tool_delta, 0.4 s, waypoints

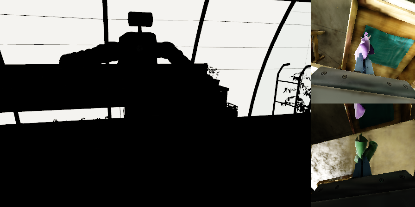R -82 184 1306, 0 100 0, 98 0 22, 2. L -115 413 1531, -4 100 -1, 96 4 27, 4. Base. Camera 1282, 0 23 97, 100 -1 0

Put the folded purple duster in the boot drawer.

R500500500500500500498 L503481523503499500497 B500500500
